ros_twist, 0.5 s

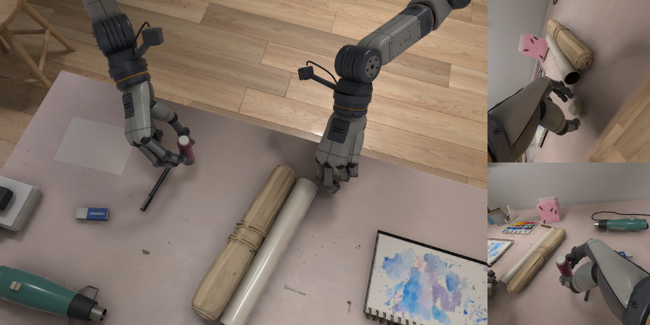R 528 -3 860, 2 72 -69, 100 -4 -1, 19, tips 15 30 125, 24 63 125, 6 64 125, -10 43 56, -22 42 51. L 448 287 777, 12 41 -90, -96 29 0, 44, tips 15 -17 125, 24 -76 125, 6 -77 125, -10 -40 66, -21 -39 59. Camera 794 177 1511, -39 -10 -92, -29 96 2

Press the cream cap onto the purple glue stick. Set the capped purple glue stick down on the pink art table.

right_twist: {linear: {x: 0.000, y: 0.000, z: 0.000}, angular: {x: 0.00, y: 0.00, z: 0.00}}
right_gripper: {position: 0.004}
right_thumb: {thumb_x: 0.000, thumb_y: 0.000, thumb_z: 0.000}
right_index: {index_x: 0.000, index_y: 0.000, index_z: 0.000}
right_middle: {middle_x: 0.000, middle_y: 0.000, middle_z: 0.000}
right_ring: {ring_x: 0.000, ring_y: 0.000, ring_z: 0.000}
right_little: {little_x: 0.000, little_y: 0.000, little_z: 0.000}
left_twist: {linear: {x: -0.002, y: -0.006, z: 0.000}, angular: {x: 0.39, y: -0.14, z: -0.05}}
left_gripper: {position: 0.045}
left_thumb: {thumb_x: 0.000, thumb_y: 0.000, thumb_z: 0.000}
left_index: {index_x: 0.000, index_y: 0.000, index_z: 0.000}
left_middle: {middle_x: 0.000, middle_y: 0.000, middle_z: 0.000}
left_ring: {ring_x: 0.000, ring_y: 0.000, ring_z: 0.000}
left_little: {little_x: 0.000, little_y: 0.000, little_z: 0.000}
